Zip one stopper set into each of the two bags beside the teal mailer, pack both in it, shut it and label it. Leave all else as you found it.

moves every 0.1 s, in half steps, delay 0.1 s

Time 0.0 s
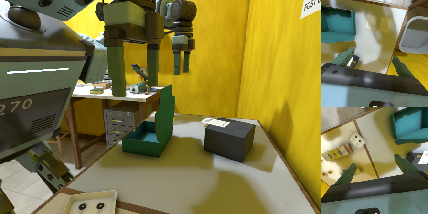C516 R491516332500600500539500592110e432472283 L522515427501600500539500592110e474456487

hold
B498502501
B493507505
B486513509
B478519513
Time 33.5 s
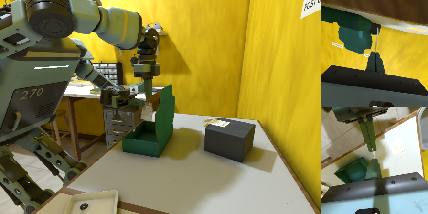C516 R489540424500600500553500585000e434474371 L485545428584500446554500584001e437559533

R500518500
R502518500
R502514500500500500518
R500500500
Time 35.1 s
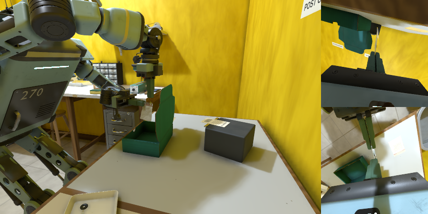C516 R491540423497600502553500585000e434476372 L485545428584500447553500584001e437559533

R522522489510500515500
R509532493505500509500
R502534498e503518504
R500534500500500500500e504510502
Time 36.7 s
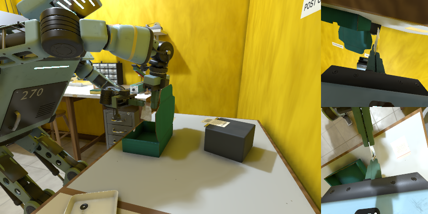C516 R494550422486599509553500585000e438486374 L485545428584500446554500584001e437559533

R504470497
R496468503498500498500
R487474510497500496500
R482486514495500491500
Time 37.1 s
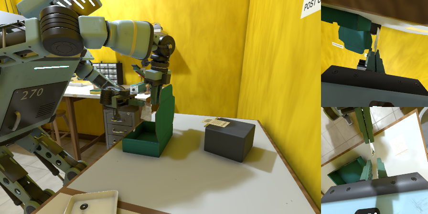C516 R494545421486599509553500585016e437484375 L485545428584500446554500584001e437559533

R480498514495500491500
R485508510
R493512505
R498510502 L500500500
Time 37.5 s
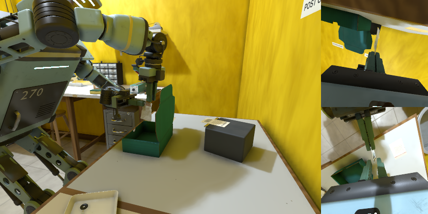C516 R491543424491599506553500585016e436480373 L485545428584500446554500584001e437559533

R500504500
hold
hold
R500504500
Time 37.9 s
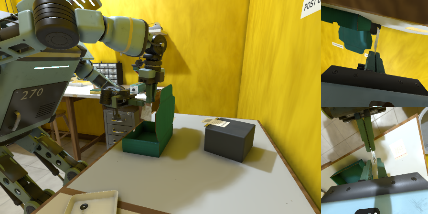C516 R490545424491599506553500585016e436480372 L485545428584500446554500584001e437559533

R500506500
hold
hold
R500500500500500500491
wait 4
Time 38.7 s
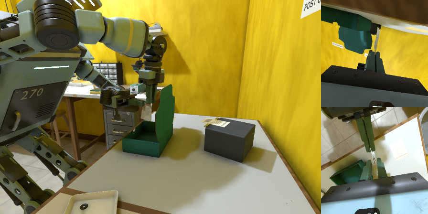C516 R490545424491599506553500585016e436481372 L485545428584500446554500584001e437559533

hold
hold
hold
R500498500
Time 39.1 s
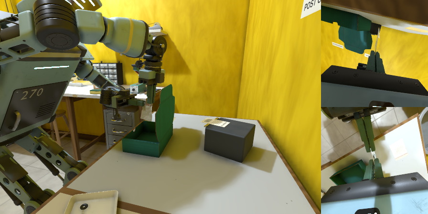C516 R490545424491599506553500585004e436481372 L485545428584500446554500584001e437559533

R500496500
hold
R500500500500500500512
hold
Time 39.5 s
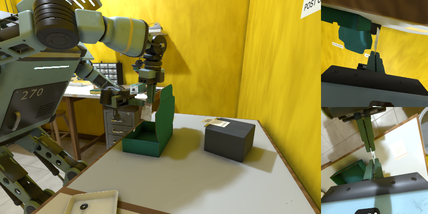C516 R490545424491599506553500585004e436481372 L485545428584500446554500584001e437559533

hold
hold
hold
hold
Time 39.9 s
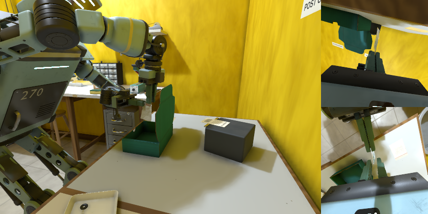C516 R490545424491599506553500585016e436481372 L485545428584500446554500584001e437559533

R494504503497500496500e494484499
R487508506495500491500
R483512508493500489500
R483518508493500489500
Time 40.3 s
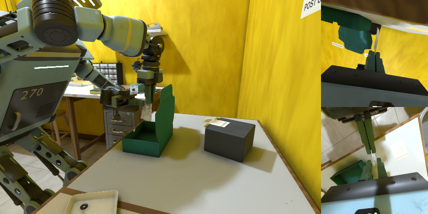C516 R489546425494600504553500585016e435478372 L485545428584500446554500584001e437559533

R487518504495500493500
R494514501
R498508502
hold
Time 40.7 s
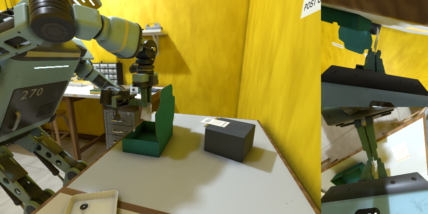C516 R486549426500600500553500585016e435476371 L485545428584500446554500584001e437559533

hold
R500500500500500498497
hold
hold
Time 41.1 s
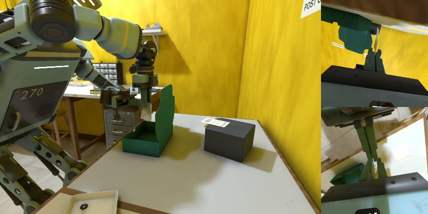C516 R486550426500600500553500585015e435476371 L485545428584500446554500584001e437559533

R500498500500500502497
hold
R500500500500500500497
hold
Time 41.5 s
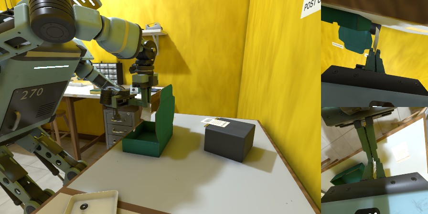C516 R486550426500600500553500585010e435476371 L485545428584500446554500584001e437559533

R500500500500500500497
hold
hold
R502500498
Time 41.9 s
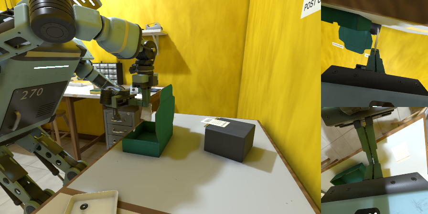C516 R486550426500600500553500585001e435476371 L485545428584500446554500584001e437559533

R507500495
R513500490500500500507
R520500486
R524500483
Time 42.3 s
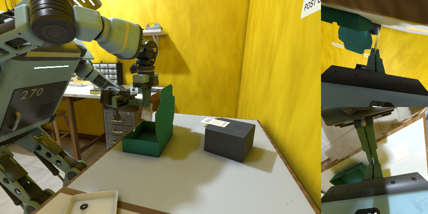C516 R487550426499600501552500585001e435477371 L486545428585500447553500585001e437559533

R525500481
R527498479
R527498479
R527498481
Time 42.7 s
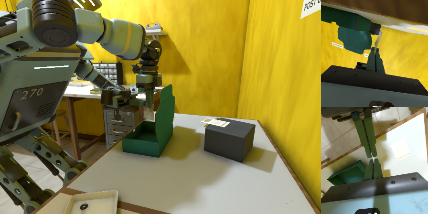C516 R490550424498600501552500585002e436479372 L486545428585500447553500585001e437559533

R524500483
R520500484
hold
hold
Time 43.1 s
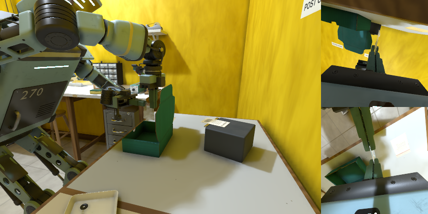C516 R493550422498600501552500585002e436481372 L486545428585500447553500585001e437559533

hold
hold
hold
R509498491499502496510
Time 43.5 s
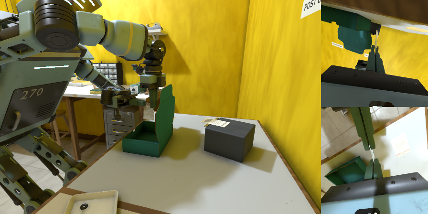C516 R493550422498600501552500585002e436481372 L486545428585500447553500585001e437559533

R509498491499502496507
hold
hold
R493502505
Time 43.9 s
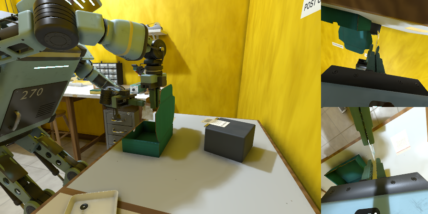C516 R495549421500600500553500585012e436481372 L485545428584500446554500584001e437559533

R480502514e494482501
R476502517e496484501
R485500510e498492500
hold
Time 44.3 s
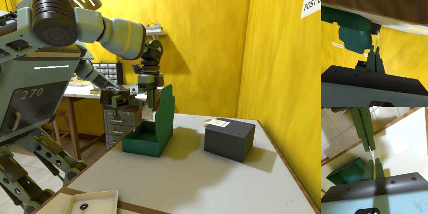C516 R491550423500600500553500585007e435478372 L485545428584500446554500584001e437559533

hold
R500502500500500500493
hold
R500500500500500500507
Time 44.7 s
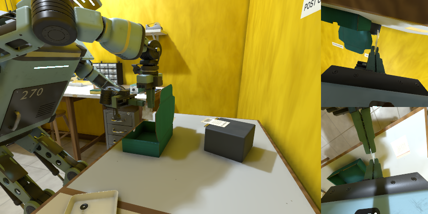C516 R491550423500600500553500585001e435478372 L485545428584500446554500584001e437559533

hold
hold
hold
R500500502
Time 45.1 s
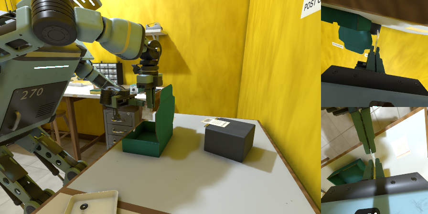C516 R491550423500600500553500585007e435478372 L485545428584500446554500584001e437559533

R487500508
R471500519
R476500515
R489500507
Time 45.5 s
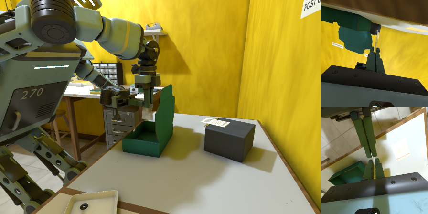C516 R488550425500600500553500585007e435477372 L485545428584500446554500584001e437559533

hold
hold
R500500500500500500493
R500500500
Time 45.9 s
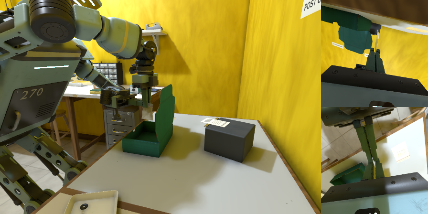C516 R486550426500600500553500585007e435476371 L485545428584500446554500584001e437559533

hold
hold
hold
hold
L500500500500500500514
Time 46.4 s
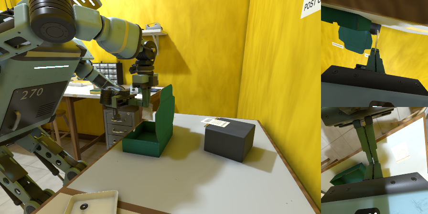C516 R486550426500600500553500585001e435476371 L485545428584500447553500584001e437559533

hold
hold
hold
R500498498 L498500502
R503496494500498498500 L491500507
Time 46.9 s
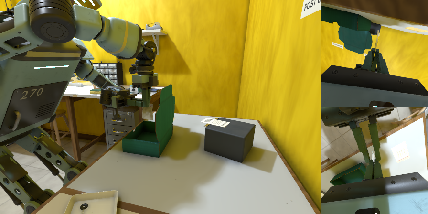C516 R486550426500600500553500585001e435476371 L485545428584500447553500584015e437559533

R504488480501492494500 L488498515501498504500
R510474457502482484500 L493498523503496508500
R514462435505474476500e473462424 L501498524506494513500
R516456419507470473500e462462404 L511496522510492517500
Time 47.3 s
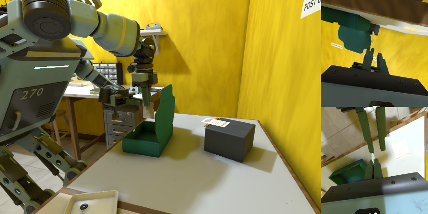C516 R488547421506600501547496588001e433473365 L483544431585503448552501585015e436558536

R515464413511472473500e458482390 L520494521509492521500
R511488413521478478500e455506381 L524494521511490524500
R508514422526484483500e458530388 L524494521511490524500
R505542442528490487500 L522494521511490526500
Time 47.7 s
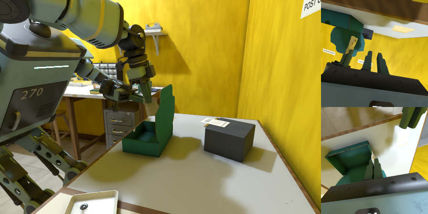C516 R491540403524596514526479594001e424469342 L487543436586520454547502588015e441554536

R505558464523494491500 L522494521511490526500
R505564476519496494500 L522494521511490524500
R503564480515498496500 L522494521511490524500
R499558480511498495500 L522494521513490524500
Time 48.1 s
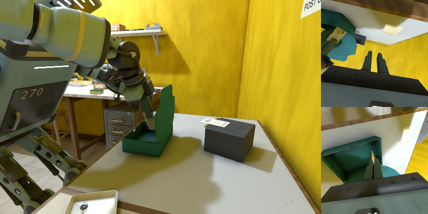C516 R492551394530590533519461590001e419482326 L491542441584539463540503592015e446548534

R497548477508498497500e491532479 L521492523511490524500e528468489
R495540475e490522483 L519492523511492524500
R495532477502500500500e492520483 L518494520509492521500
R494522483e494514487 L512494514508494515500
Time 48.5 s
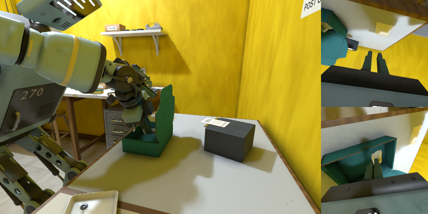C516 R491563389531587539517455588001e417489321 L496541446577557472533501594015e452541531

R496514487502500500512e495508491 L507498509505496509500
R499506494 L503498504501498504500
hold
hold
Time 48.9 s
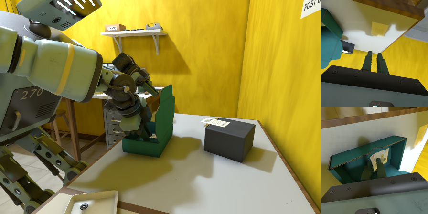C516 R491566386531586540516454587013e416492319 L498540448573564477530500595015e454539530

hold
hold
R498498500 L500502500500500500493
R496488498498500500500 L502506498501500506500
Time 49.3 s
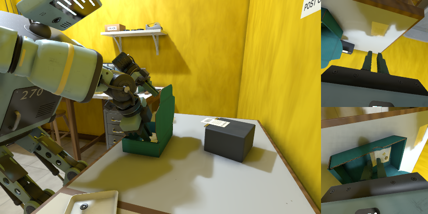C516 R491566386531586540517454587013e416492319 L498540448573564477530500595015e454539529

R495474495496502499500 L506512499504500513500
R485452490492502501500 L512520498507498521500
R476434485489500505500 L514528498510498532500
R467426476487496504500e471448490 L514532498512498536500
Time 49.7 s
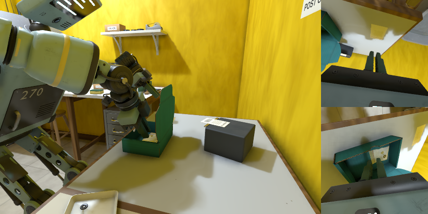C516 R489560384531588537518457588013e414487318 L499542447567572480529500596007e455539527

R464434465484488502503 L516532498511498538500
R466456449484472498500 L517532496511498540500e518482468
R472482436486454496500 L515532496511500538500e521466474
R475502424487438494500 L515532496511498538500e521458478
